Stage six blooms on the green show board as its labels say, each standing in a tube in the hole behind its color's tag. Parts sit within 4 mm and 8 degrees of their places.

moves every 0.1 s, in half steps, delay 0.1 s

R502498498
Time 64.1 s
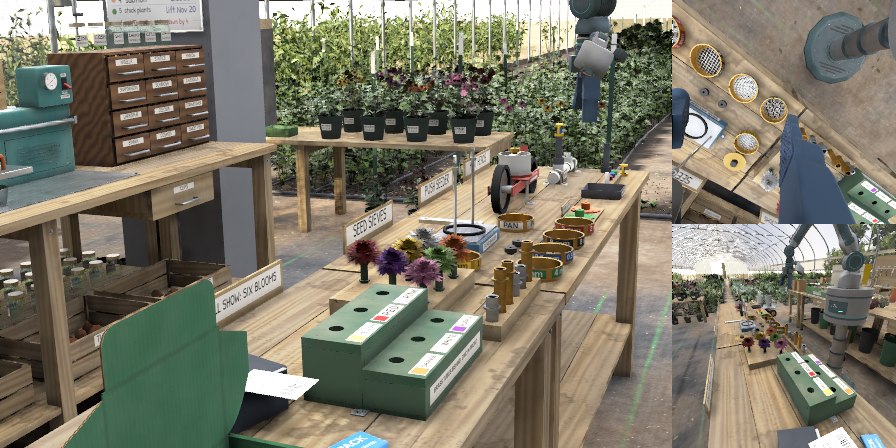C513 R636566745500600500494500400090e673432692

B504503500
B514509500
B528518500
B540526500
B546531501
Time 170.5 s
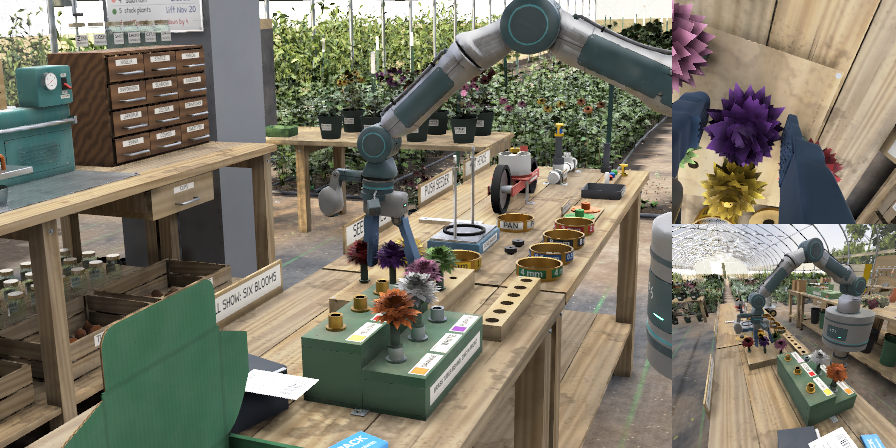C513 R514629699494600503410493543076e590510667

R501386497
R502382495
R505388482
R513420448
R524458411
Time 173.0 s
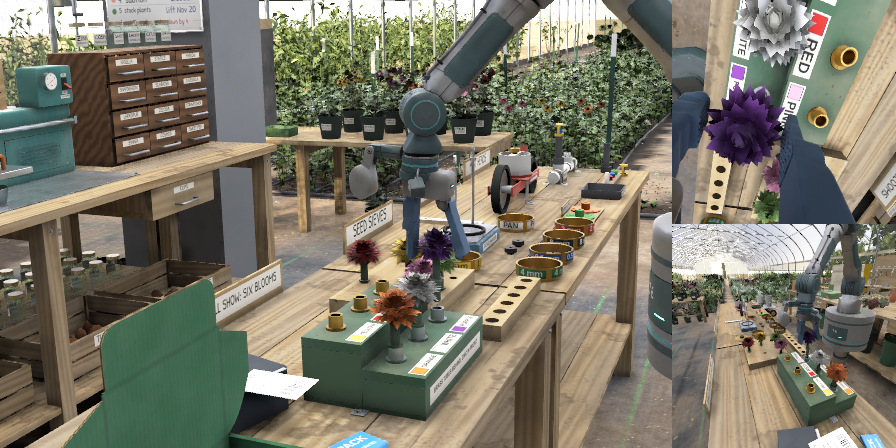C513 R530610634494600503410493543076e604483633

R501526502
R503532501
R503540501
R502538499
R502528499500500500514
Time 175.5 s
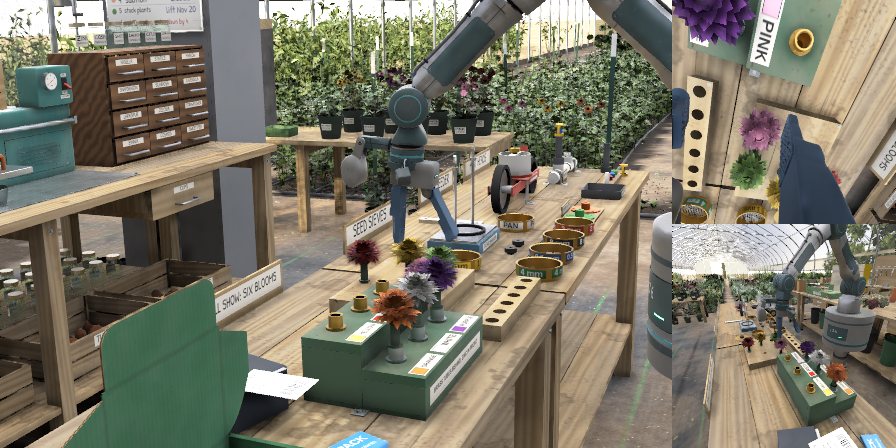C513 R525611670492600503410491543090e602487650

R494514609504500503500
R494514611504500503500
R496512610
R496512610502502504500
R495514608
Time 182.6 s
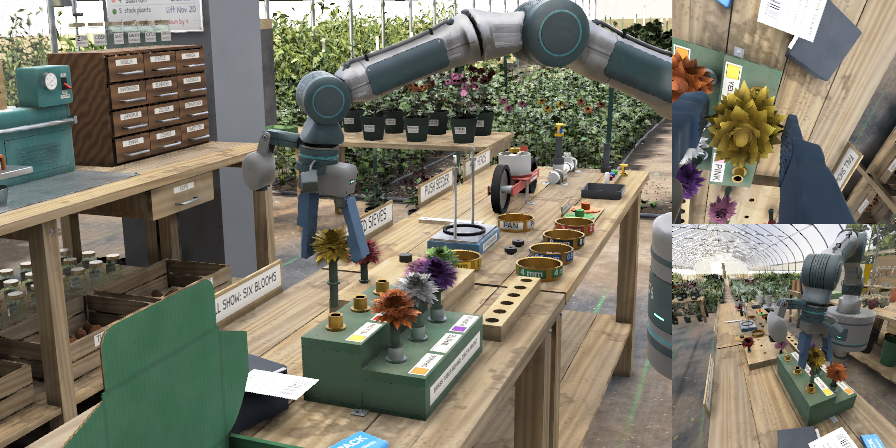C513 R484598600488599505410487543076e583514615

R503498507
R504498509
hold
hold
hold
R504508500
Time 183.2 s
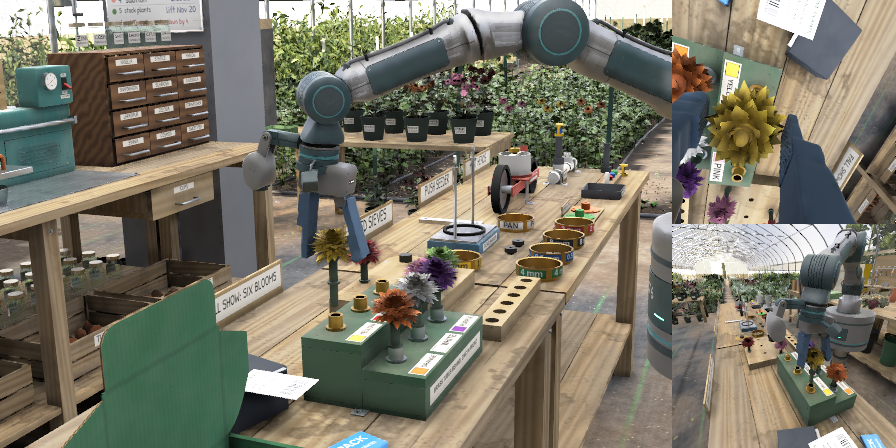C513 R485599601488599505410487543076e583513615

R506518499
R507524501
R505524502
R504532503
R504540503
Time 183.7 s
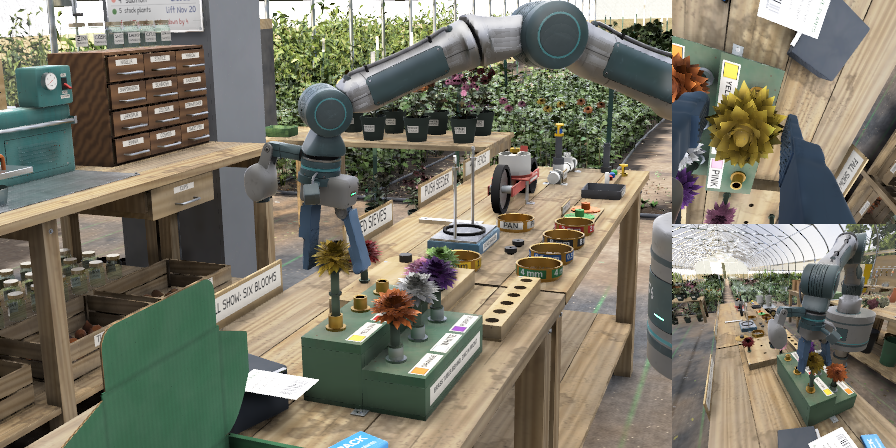C513 R485604601488599505410487543076e583514615

R503538501
R503528501500500500514
R501514502
R498502505
R493498508
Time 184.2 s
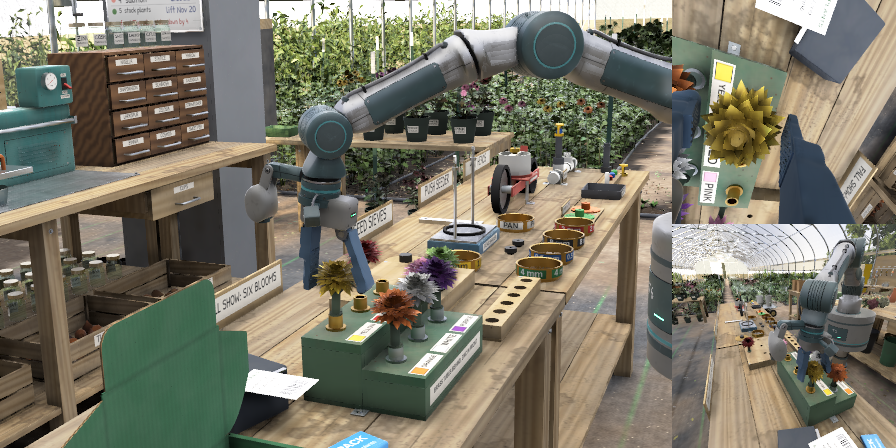C513 R485612600488599506410487543090e581518615

R489496510
R492498506
hold
hold
R504496503
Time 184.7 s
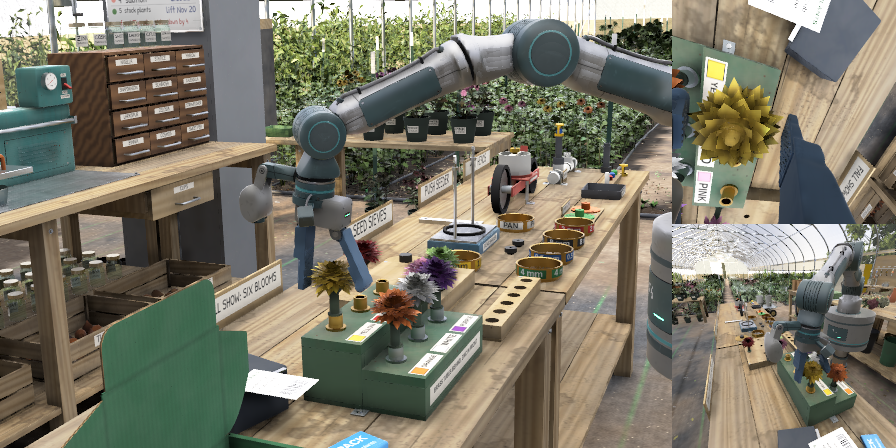C513 R483612602489599505410487543090e580521615

hold
R502486504
R501468502
R503442507
R507420519
R509428547501500502500
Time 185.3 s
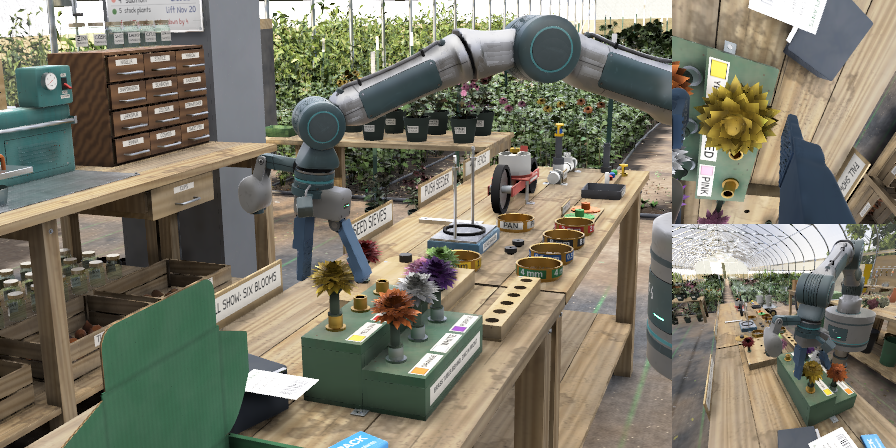C513 R483605602488599505410487543090e582516616

R513462580
R516498605
R516514614
R518518613
R517518611501500502500
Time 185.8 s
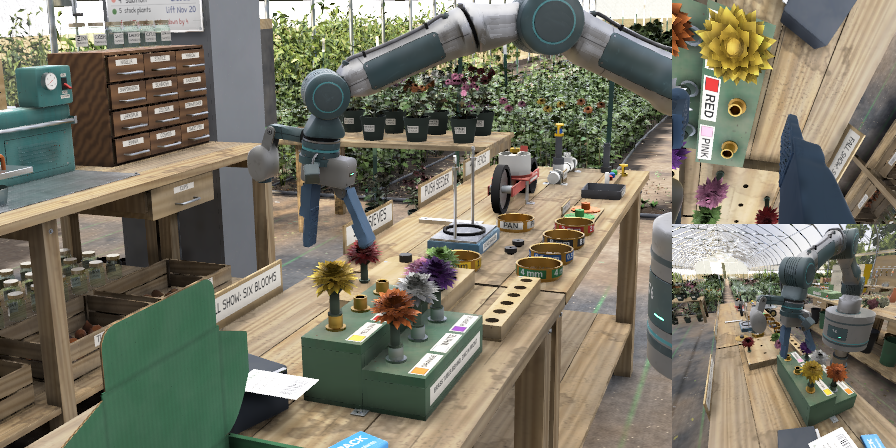C513 R485599621488599506411486543090e584509625

R516518610
R516518610
R517518611
R517518611501500502500
R518518609
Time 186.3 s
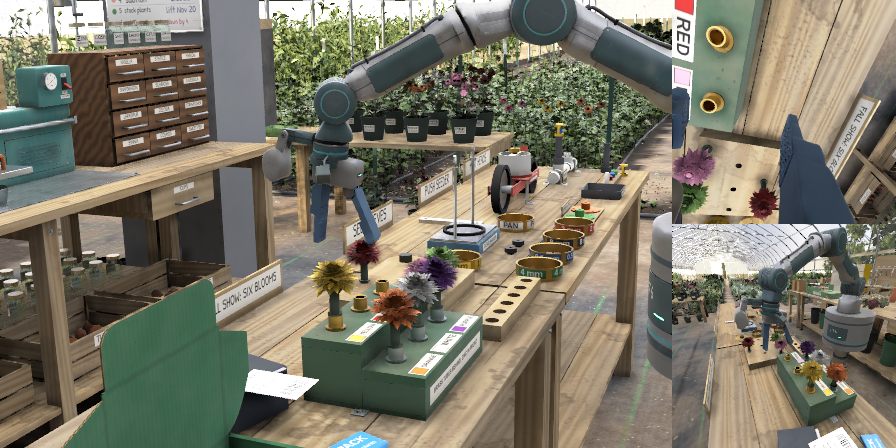C513 R488605649487599506411486542090e586506639

R517518607
R516518610503500501500
R516520610
R518520609
R517518607501500502500
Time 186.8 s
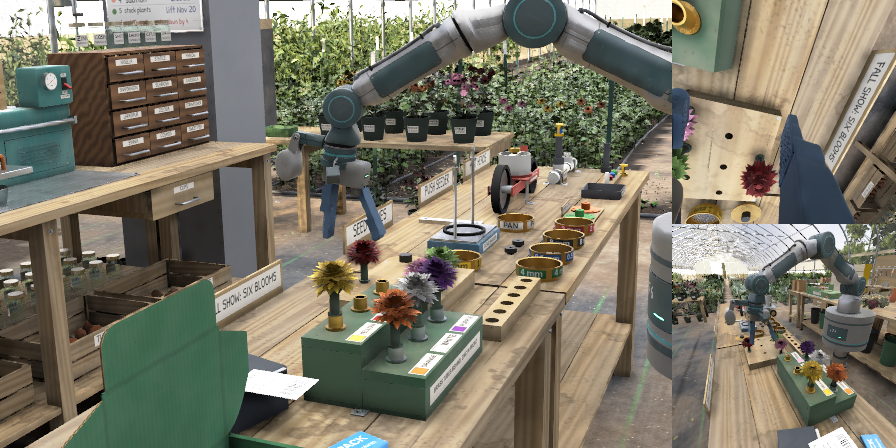C513 R492610677486599507411484542090e586508653

R515516608
R517518607
R516520605
R516518601503500501500
R514514586
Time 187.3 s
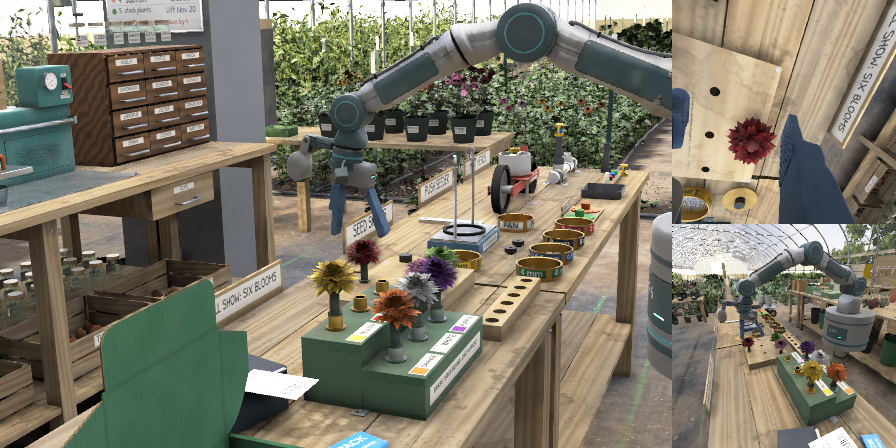C513 R496615705485599506411484542090e587516668

R511508566
R507504539501502502500
R504500514
hold
hold
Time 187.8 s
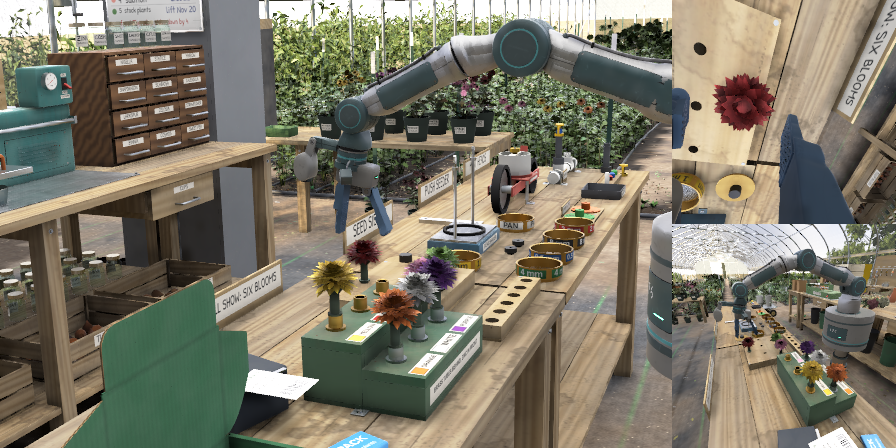C513 R498618720485599507411483543090e588522675

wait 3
R503496496
R502496495
hold
R502496495
hold
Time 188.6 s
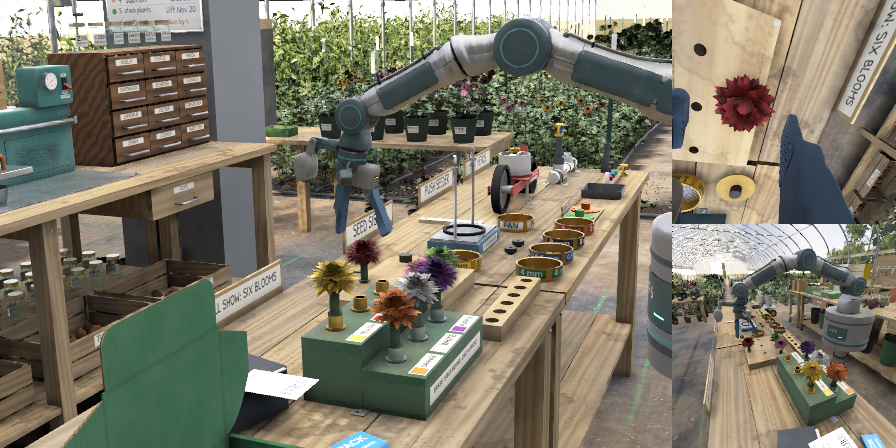C513 R498618719485599507411483543090e588521675

hold
R506514499
R508534503
R507556501
R504562500
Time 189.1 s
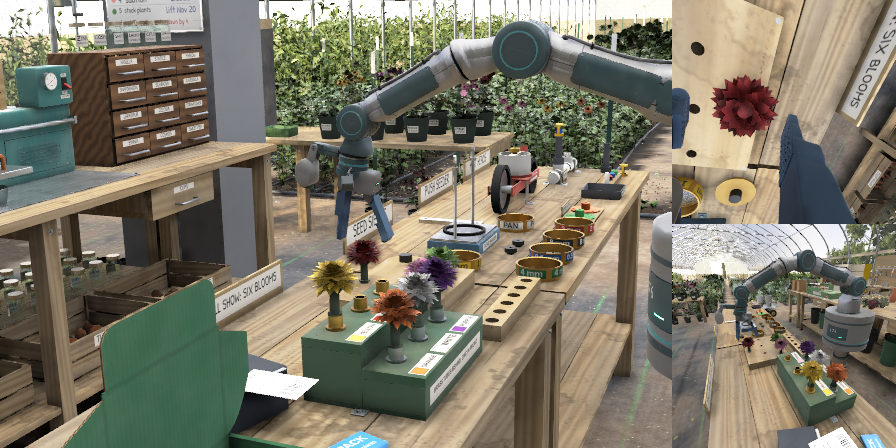C513 R498623720485599507411483543090e587523676

R503552496
R503536496
R503514496
R504504498500498500485
R509496496
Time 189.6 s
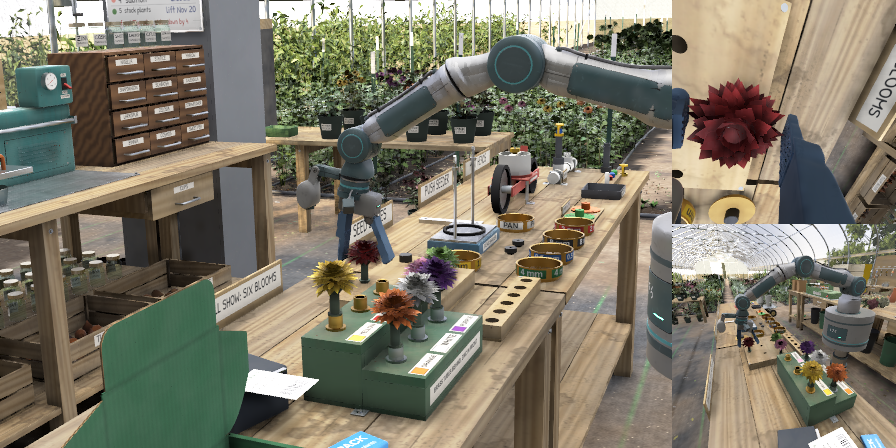C513 R498633720485599507411483542090e586529677

R514496493
R514496491
R508496494
hold
hold
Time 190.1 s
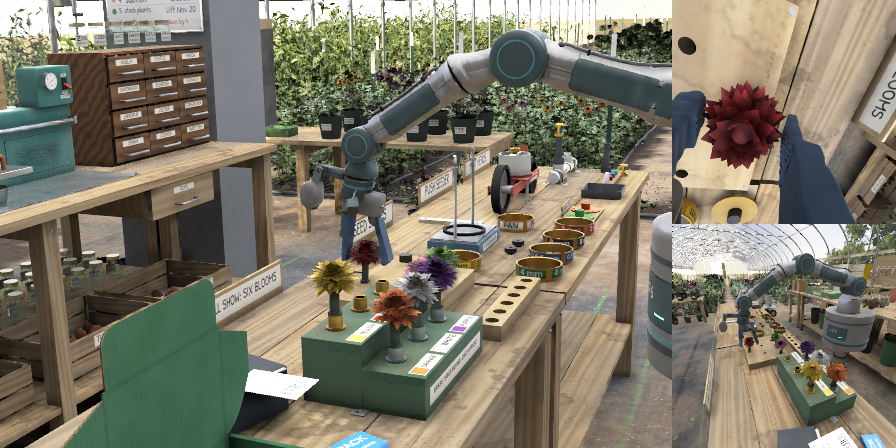C513 R500633719485599507411483542077e586527676

hold
hold
hold
R502480499
R502462499
R502436499
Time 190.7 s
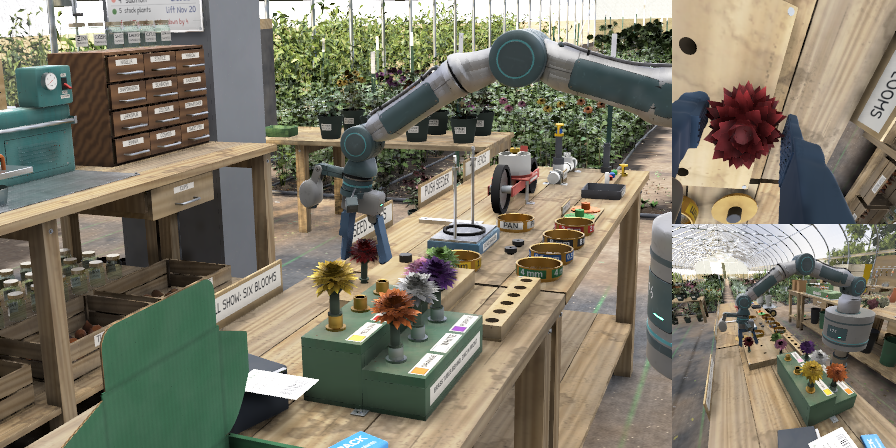C513 R500630719485599507411483542076e587525676

R503418497
R501398497
R503388497
R502382495
R501388484
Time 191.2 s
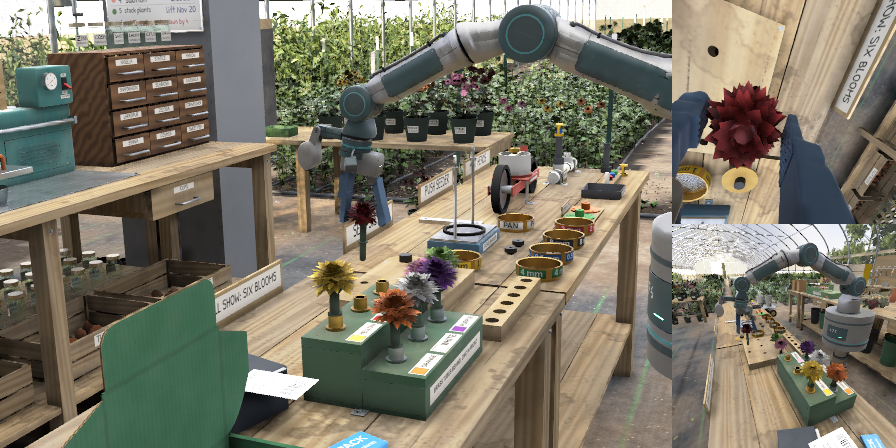C513 R500606719484599507411483542076e591513674

R498420448
R498458410
R498484386
R497492384
R498496386
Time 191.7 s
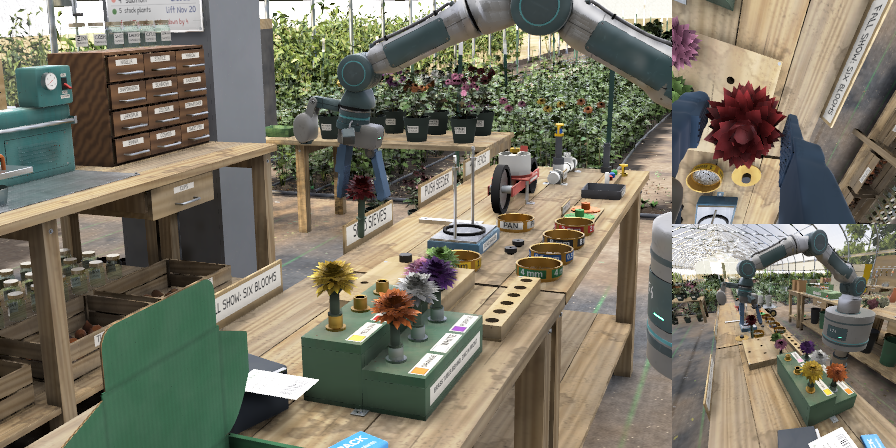C513 R499595698484598507411483542076e594501662

R500498385
R499496384500500500500
R498496382
R496496383
R497498384
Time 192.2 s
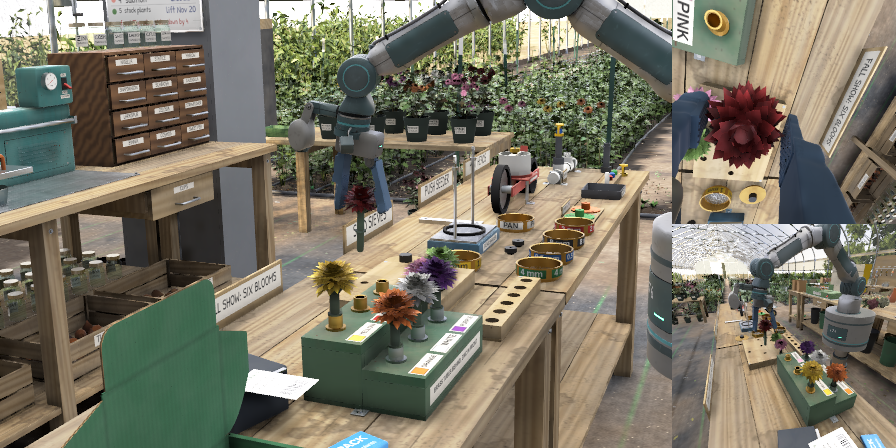C513 R498595672484598508411483542076e594496651

R498496386
R498496386
R497498384
R497500384
R499500388
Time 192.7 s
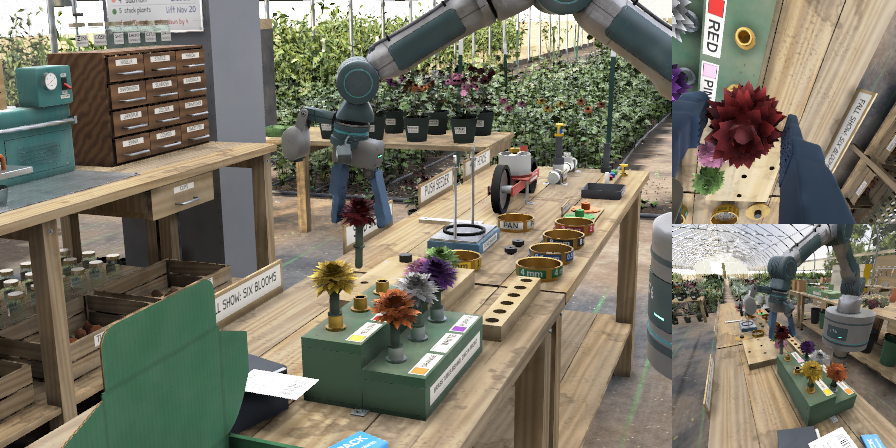C513 R496595643485598508411483542076e594494637

R498500397
R501506422
R501512451
R501510479
hold
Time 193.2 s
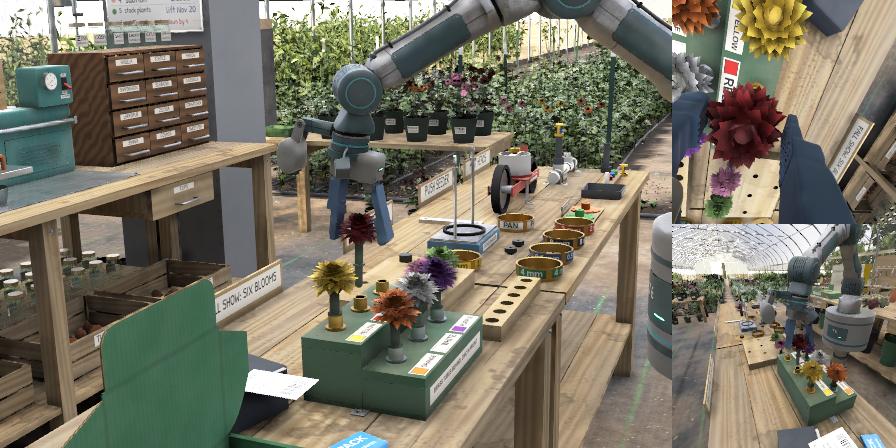C513 R496598623485599508411483542076e592496626

hold
R503496501
hold
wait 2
R502498504
R503498505
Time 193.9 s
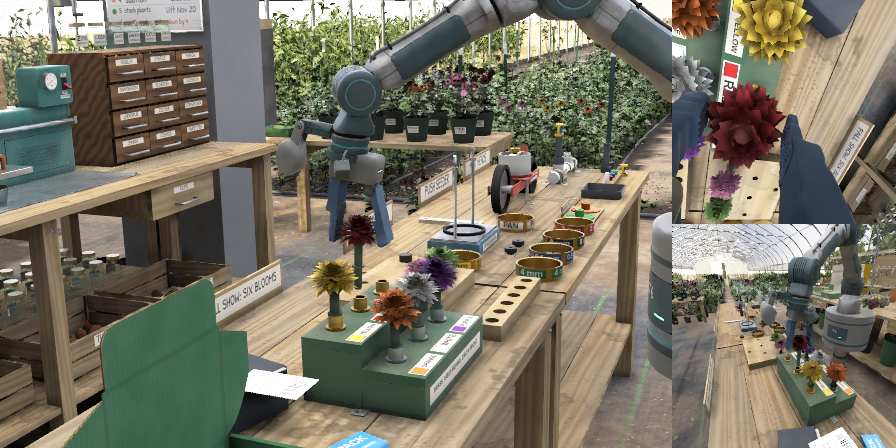C513 R496598623485599507411483542076e592496626

hold
hold
hold
R507508501
R510518502
R508524503
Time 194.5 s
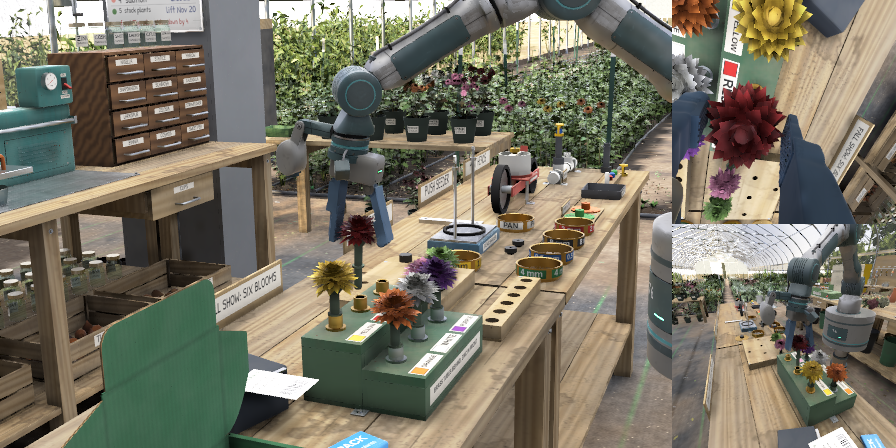C513 R496598623485599507411483542076e592496626

R504524503
R503534501
R502542499
R501538497
R502528499500500500514
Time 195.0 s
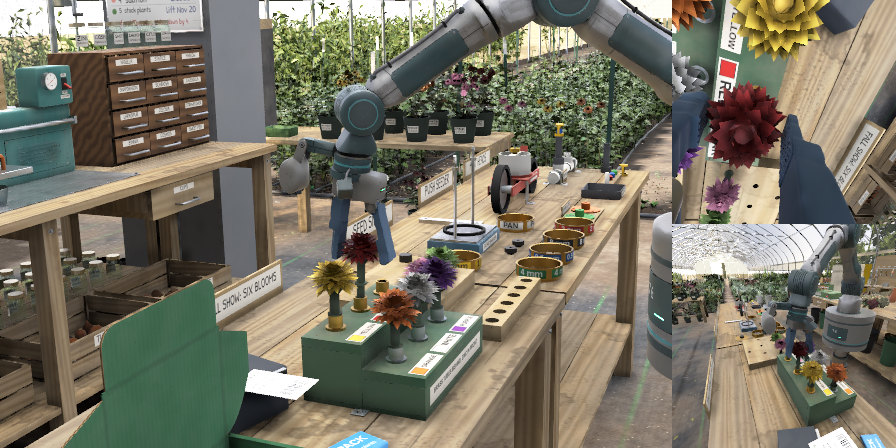C513 R496607623485599507411483542076e590499626

R499514503
R495502504
R492496506
R490498507
R492498506
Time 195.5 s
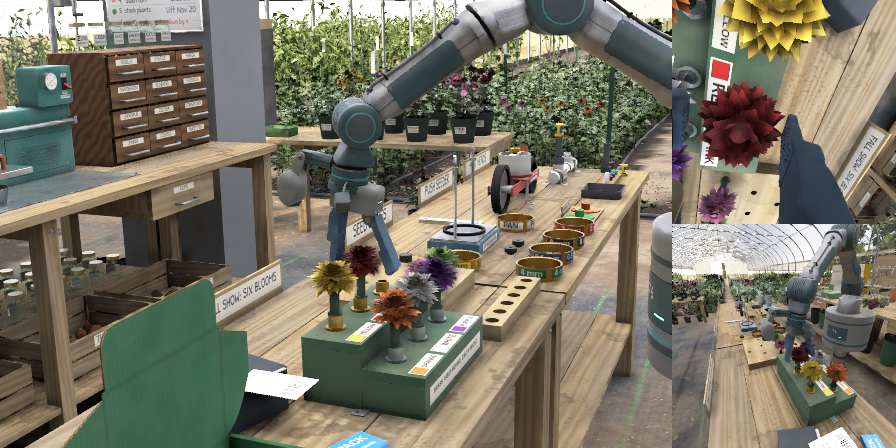C513 R495611624485599507411483542090e588503626

hold
hold
hold
R503478501
R504454503
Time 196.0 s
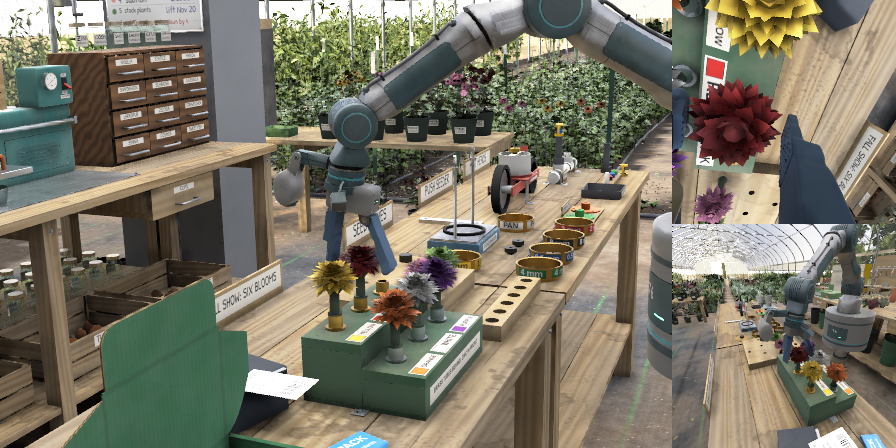C513 R494610624485599507411483542090e588503626

R509428515
R521424532
R538458562
R551502585499500498500
R558534596498502496500
